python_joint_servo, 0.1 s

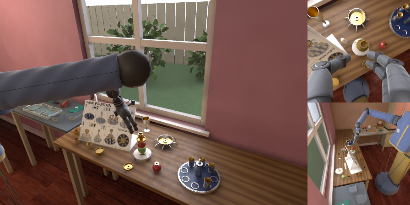R joints 103 54 -118 116 -73 -18 -89, 721 -390 233, 25 -16 -95, -51 -86 1, 43, tips 0 -34 177, 15 32 178, -15 32 178. Torso joints 868. Base. Camera -63 -1069 898, 75 49 -44, 53 -85 -4
arm.servo_j([1.805, 0.949, -2.056, 2.032, -1.267, -0.315, -1.562])
arm.gripper.move(0.043)
arm.move_thumb(0.000, -0.034, 0.177)
arm.move_index(0.015, 0.032, 0.178)
arm.move_middle(-0.015, 0.032, 0.178)
torso.move(0.868)
base.move(0.000, 0.000, 0.000)

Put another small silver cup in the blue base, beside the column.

arm.servo_j([1.781, 0.881, -2.052, 2.080, -1.257, -0.330, -1.507])
arm.move_middle(-0.015, 0.033, 0.178)
